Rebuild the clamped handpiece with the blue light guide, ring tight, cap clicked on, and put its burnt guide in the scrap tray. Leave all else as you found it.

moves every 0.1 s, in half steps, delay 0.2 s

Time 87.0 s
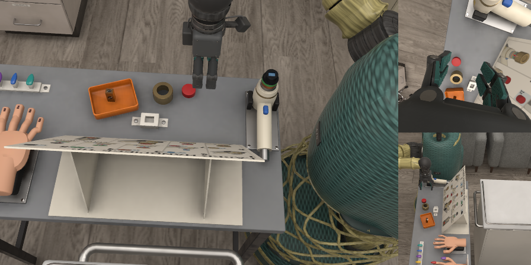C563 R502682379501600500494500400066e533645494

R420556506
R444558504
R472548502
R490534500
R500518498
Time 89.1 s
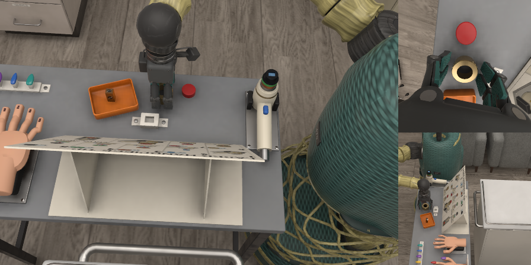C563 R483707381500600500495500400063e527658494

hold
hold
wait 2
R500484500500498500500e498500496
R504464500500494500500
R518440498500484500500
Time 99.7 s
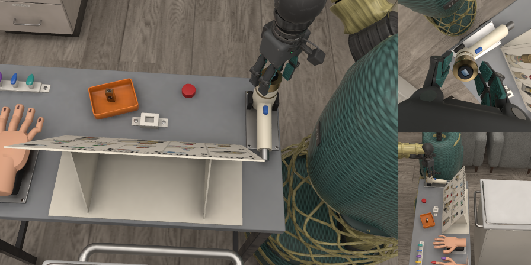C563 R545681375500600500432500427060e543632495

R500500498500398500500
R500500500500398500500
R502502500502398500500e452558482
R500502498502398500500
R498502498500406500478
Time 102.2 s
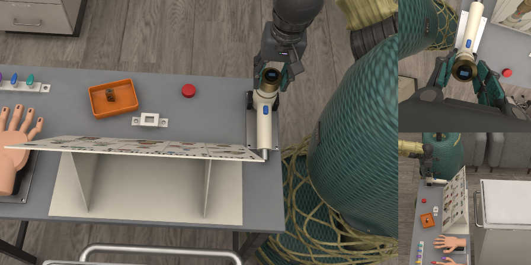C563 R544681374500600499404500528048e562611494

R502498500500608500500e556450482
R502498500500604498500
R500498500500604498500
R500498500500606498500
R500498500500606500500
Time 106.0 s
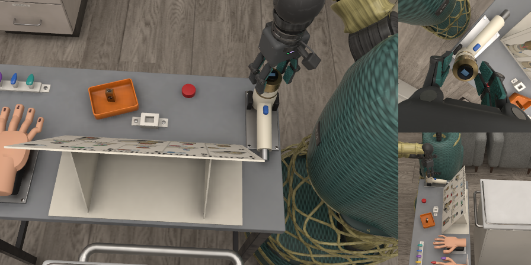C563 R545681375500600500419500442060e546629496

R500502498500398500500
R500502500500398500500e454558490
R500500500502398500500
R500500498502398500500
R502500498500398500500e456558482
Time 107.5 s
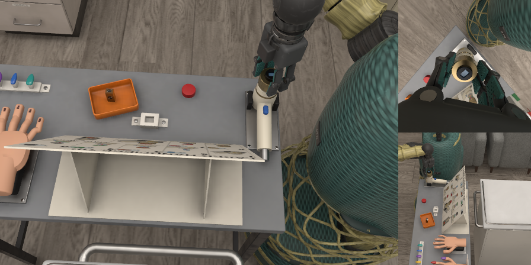C563 R545681374500600500517500402048e537639494

R502500500500606498500
R502500500500604500500
R502500502500606500500e546450502
R502500502500604498500
R502500502500602498500
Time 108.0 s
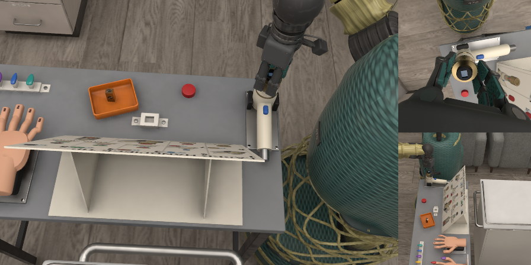C563 R545681374500600500435500424048e549625496

R502500502500600500500e538460496
R502500502502594500500e530468496
R502500502500594498500
R502500502500600498500
R502500502500604498500
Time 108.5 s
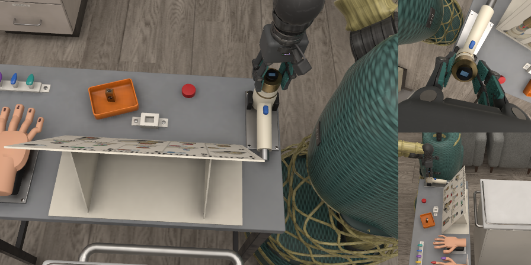C563 R545682375500600500400500506048e560614495

R502500500502604498500
R500500500502604500500e552448480
R500500500500606500500
R500500500500604500500
R500500500500604500500
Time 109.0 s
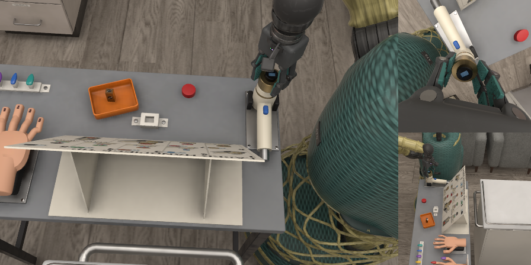C563 R545682375500600500449500586047e574600490

R500500500500604498500
R500498500500602498500
R500498500500602500500
R500498500502602500500e568448450
R500498500502572500500
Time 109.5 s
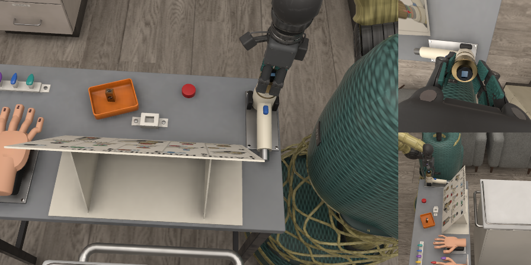C563 R544682375501600499544500590047e592586480

R500498500502530500500
hold
hold
R500498500500498500512e490506508
R500498500500494500500e478514518
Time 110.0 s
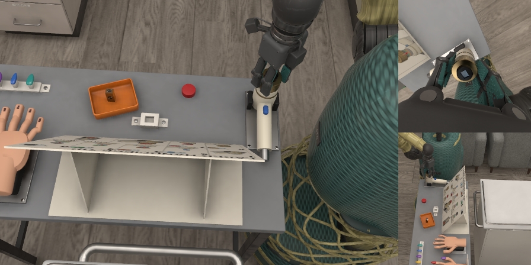C563 R544682375500600500577500564047e598581475

R498500500500482500500e466524526
R498502500500466500500e470522520
R500500500502438500500
R502500498500412500500
R500502500500400500500
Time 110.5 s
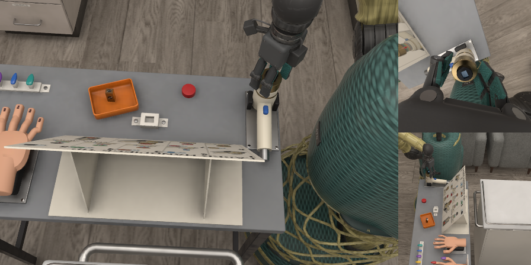C563 R544681375500600500556500583060e590587481

R500502502500398500500
R502500498500400500500
R500500498500400500500
R500500500500400500500
R500500500500400500500e442554522
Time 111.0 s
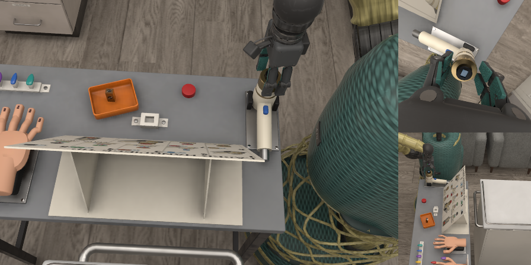C563 R545681375500600500472500596060e573601490

R500500498500400500500
R500502498500400500500
R500502500500400500500
R502500500500400500500e450552510
R500500498500400500500
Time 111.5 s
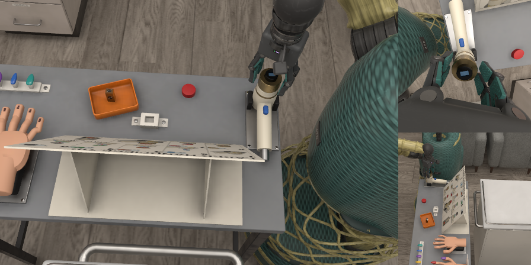C563 R545682375500600500405500531060e559615495

R500502498500400500500
R500502498502400500500e452550502
R500500500502400500500
R500500500500400500500
R502500498500400500500e454554496
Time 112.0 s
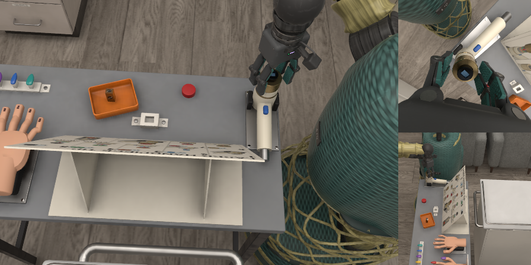C563 R545682375500600500420500440060e546628495

R502502498500400500500
R498502498502400500500
R500500500502400500500e456550488
R502500500500398500500
R500502500500400500500e456558484
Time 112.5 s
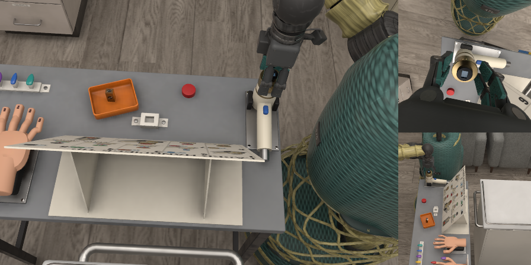C563 R545681375500600500504500400060e534643494

R500502500500406502478
R500500498502440500500
R500500498502476500500e502492498
R500500498500508500500e526464512
R502500500500534500500e532458514
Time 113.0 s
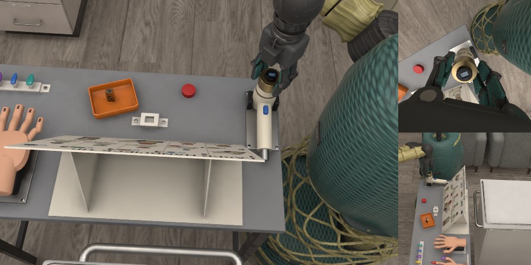C563 R545682375500600500573500431047e527652491

R502500500500566500500
R502500500500594500500
R500500500500606500500
R500500500500608498500e546446510
R500500500500608498500
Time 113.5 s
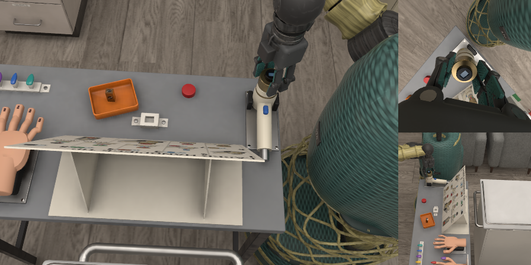C563 R545682375500600500525500403047e537638494

R500500500500608500500
R500500502500608500500e548448506
R500500502500608500500
R500500502500608500500
R500500502500606500500e550450496
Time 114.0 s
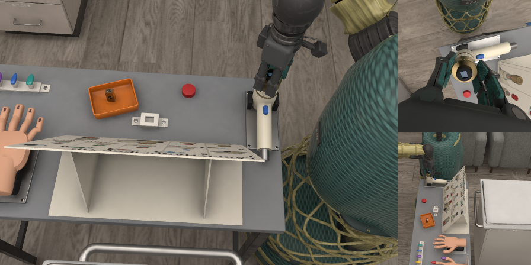C563 R545682374501600500424500435047e550624495

R500500502502600500500e534464498
R500500502502594500500e530468498
R500500502502594500500
R502500502502602498500
R502500502500606498500
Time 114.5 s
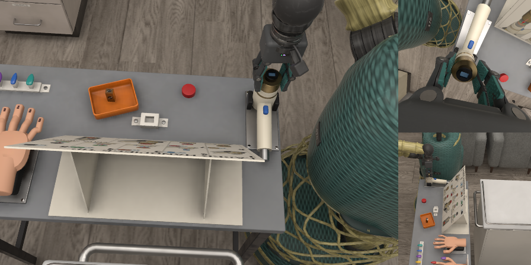C563 R545682374500600500401500515047e561612494

R502500502500608498500e554450484
R502498502500608498500
R502498502500606498500
R502498502500608498500
R502498500500608498500
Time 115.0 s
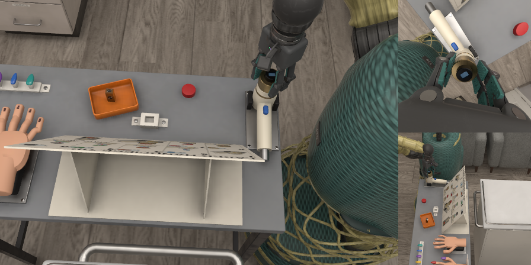C563 R544682375500600500459500591047e576598489

R502498500500596498500e536470478
R500498500500580498500e494504502
R500498500500564500500e476520514
R500498500500548500500e478520514
R500498500500532500500
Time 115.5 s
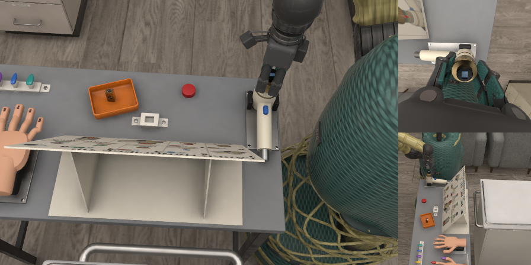C563 R544682375500600500543500590048e582593486

Re496504504
R500500500
hold
R500500502500502500500
R500500502500512500500e498504502
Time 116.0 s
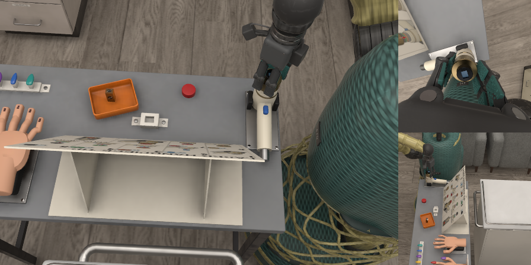C563 R544682375500600500558500581047e580595487

R500500502500526500500e490510506
R498500502500542500500e480518512
R500500500500554498500e480518510
R498500500500560498500e484514506
R498500502500562500500e504498498
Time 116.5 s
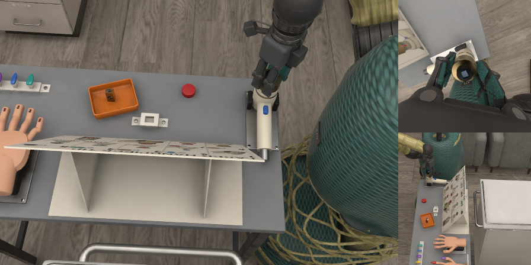C563 R544682375500600500575500566048e576598489

R500500500502546500500
R500500500502522500500
hold
hold
R500500502500502500516
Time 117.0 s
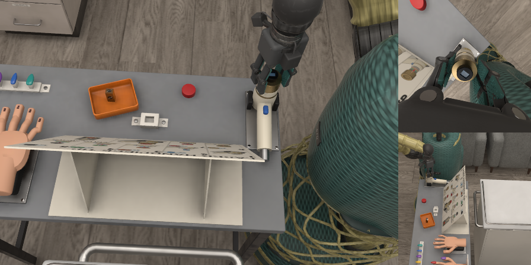C563 R544682375500600500594500535048e578597488

hold
hold
R500498498
hold
hold
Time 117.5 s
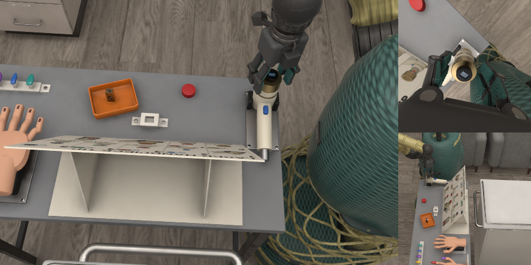C563 R544682375500600500594500534064e578597488

R500496500
R500478500
R498460500500496500500
R494450500500478502500e498510512
R484450502500454500490e478524516
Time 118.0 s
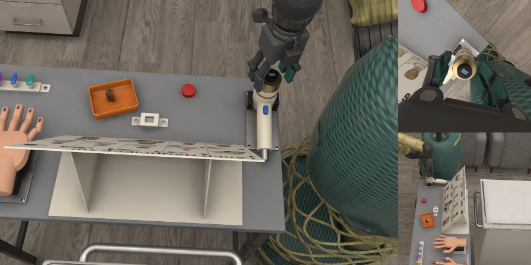C563 R544677375500600500594500535064e580596489

R468474506500424500500e450542518
R458500508500402500500e430558522
R452514510500396500500e424566520
R452518508500394502500e428566516
R456520508500394502500e436564514
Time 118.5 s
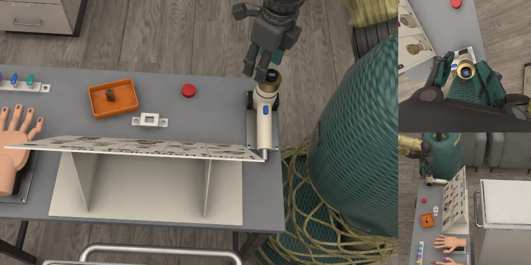C563 R535672377500600500545500589054e566609494

R458518508502396502500e440564512
R458518508502400502500e444564510
R458520508500400500500e448564508
R458520508500398500500e452562508
R458520508500396502500e454564506
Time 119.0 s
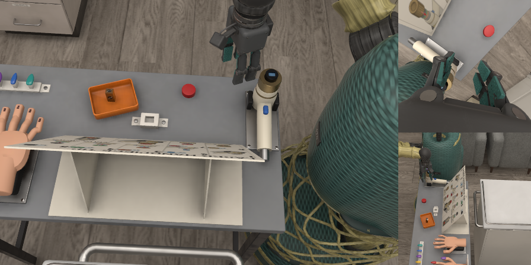C563 R524677379500600500451500587054e550627497

R460522508500400502500e458564504
R460522508500402502500
R462522506502402502500
R464524506502402502500e466556498
R464524506500404500500e468560500
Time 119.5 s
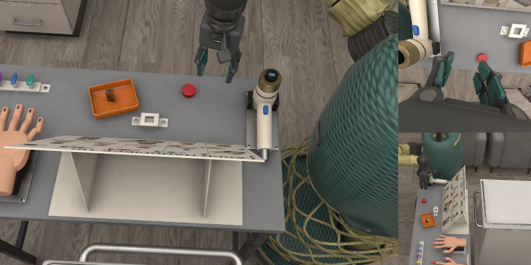C563 R512683382500600500400500509054e539643498

R464528508500404500500e472558500
R466530506500402502500e474556496
R470532504502402502500e476556498
R474534504502404502500e480550498
R478538504500402502500e484552500
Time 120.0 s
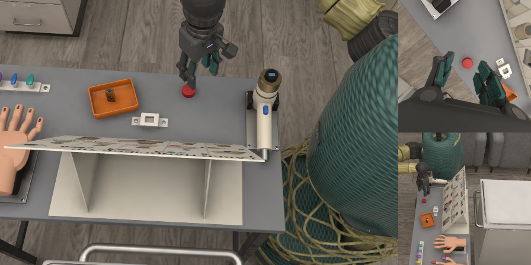C563 R503691383500600500434500425054e531660498

R484542502500406500500e486550500
R492542502502436500500e496524504
R498532500500474502500e510488506
R502516498500492502500e510484506
Re504492502
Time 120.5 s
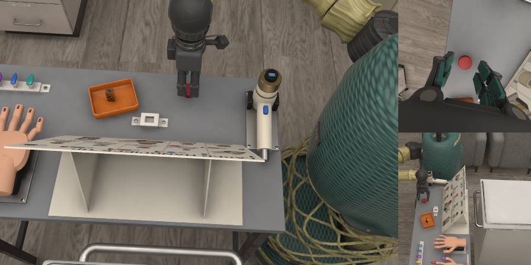C563 R499701384500600500495500400054e529668499

hold
hold
hold
hold
R500512500
R502522498
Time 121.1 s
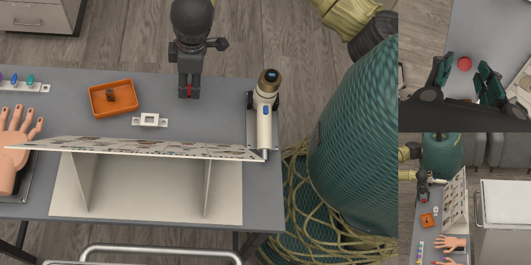C563 R499702384500600500496500400054e530667499

R502524498
R500518500
R500510500
R500506500
hold
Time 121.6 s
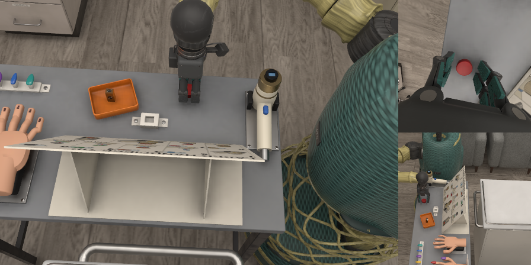C563 R499707384500600500496500400054e530669500

hold
R500500498500500500469
hold
hold
hold
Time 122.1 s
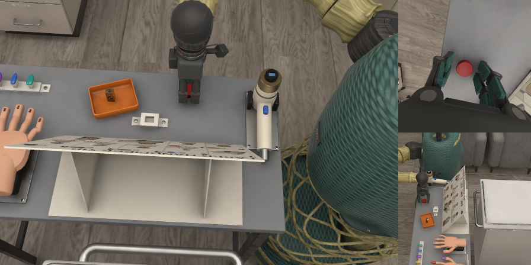C563 R499708384500600500496500400044e530669500

hold
hold
R500482500
R502462500
R512440496e502474496
R526426494e504462492
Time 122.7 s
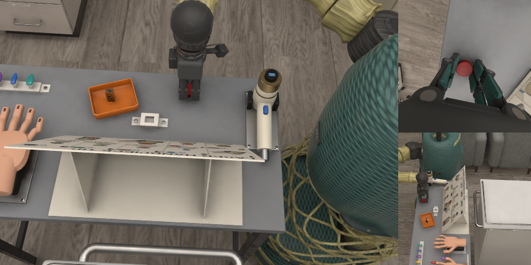C563 R499705384500600500495500400033e530667500

R546422490e506456492
R562424486
R572434484
R578440482
R584446480
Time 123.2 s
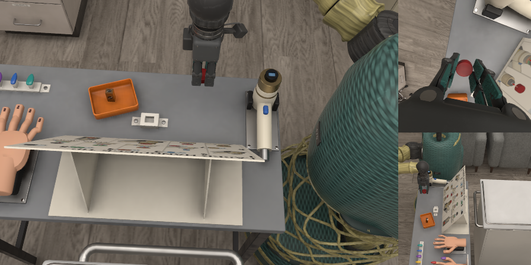C563 R511685382499600500495500400033e532654498

R586450480e510454488
R590456482e510456486
R588460482e510456486
R580476482
R564494484
